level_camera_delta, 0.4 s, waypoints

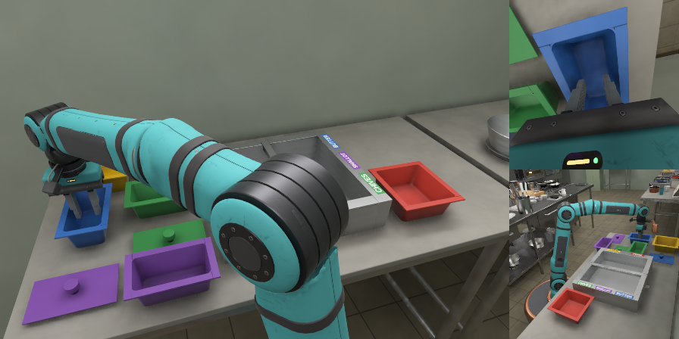R -407 529 601, 0 100 0, -96 0 -27, 32. Camera 585, -1 57 82, 100 1 0

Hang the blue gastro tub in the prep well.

R500514500500499500528
